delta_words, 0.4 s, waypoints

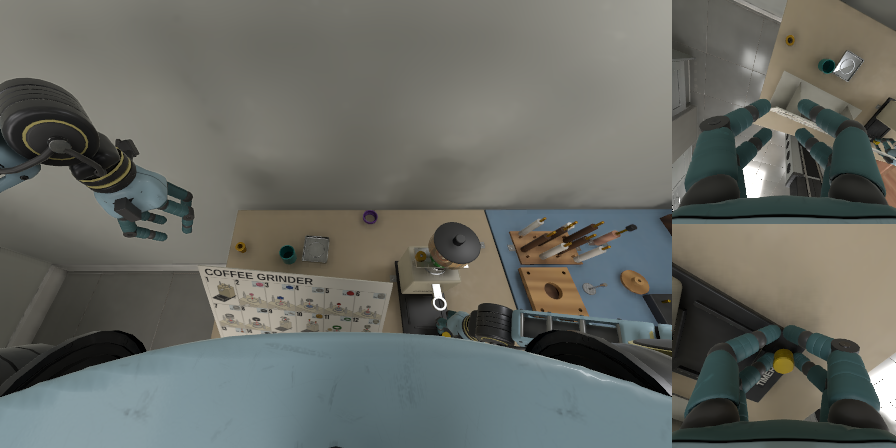R 322 759 58, 0 100 1, 55 1 -84, 2, tips 18 -11 127, 19 7 125, -19 16 130, -19 -17 130. L -299 400 214, 0 100 0, 94 0 34, 27, tips 19 22 131, 19 -22 131, -19 -22 131, -19 21 131. Base. Head 0 62. Camera 1524, 0 88 47, 100 0 0

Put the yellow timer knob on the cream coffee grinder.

R right 0 tipaway 0 open 8t500494502i500506502m500491497r500509497 L right 0 close 1t500500500i500500500m500500500r500499500 B500500500 E500500
